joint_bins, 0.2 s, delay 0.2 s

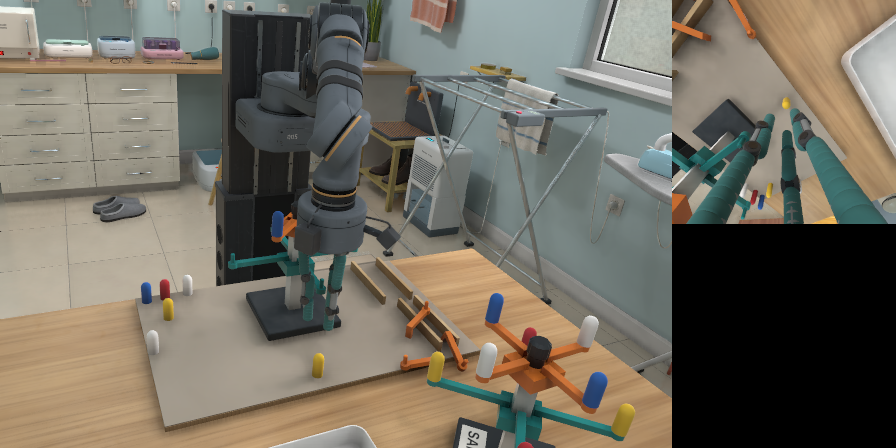R joints -9 30 58 67 -18 66 47, 645 -144 954, -3 1 -100, 100 7 -3, 29. Torso joints 858. Base. Camera 1320 -473 1467, -81 40 -43, 41 91 9

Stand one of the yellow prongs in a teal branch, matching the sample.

127 129 135 129 132 118 126 59 128 128 128 128
